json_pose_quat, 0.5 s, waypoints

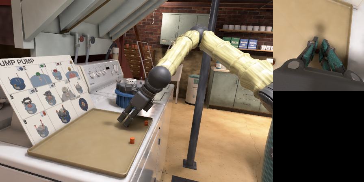R 638 -258 35, 53 -12 -84, -22 -98 0, 15. Camera 539 472 342, 8 -97 -24, -99 -10 7
{"arm": {"position": [0.638, -0.258, 0.035], "rotation": [0.032, 0.953, -0.104, 0.281], "gripper": 0.015}}

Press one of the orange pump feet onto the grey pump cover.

{"arm": {"position": [0.638, -0.258, 0.056], "rotation": [0.034, 0.953, -0.108, 0.281], "gripper": 0.006}}
